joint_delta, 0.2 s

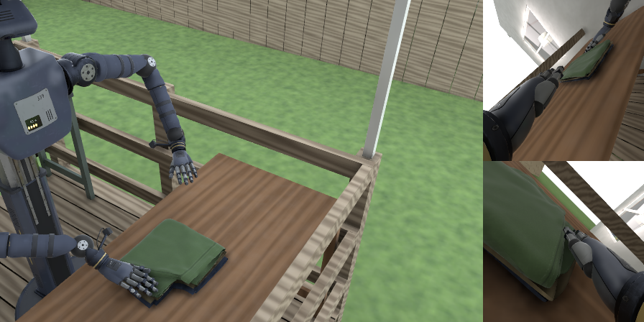R joints 18 24 -58 82 -21 -38 68, 528 -89 -3, 28 6 -96, 94 20 28, 28, tips 55 104 74, 27 141 99, 5 151 104, -18 145 98, -40 122 85. L joints 3 76 -59 90 28 33 24, 388 358 78, 36 -33 -87, -65 59 -48, 30, tips 56 -103 74, 27 -144 97, 5 -153 102, -17 -145 98, -40 -123 85. Torso joints 828. Base. Camera 1322 -720 1224, -42 69 -59, 85 53 2

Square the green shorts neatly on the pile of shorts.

R512511488518546476474482t500500500i501496505m501490510r500501499l500500500 L500500500501500500500499t501500500i500501501r500500500l500500500 B500500500
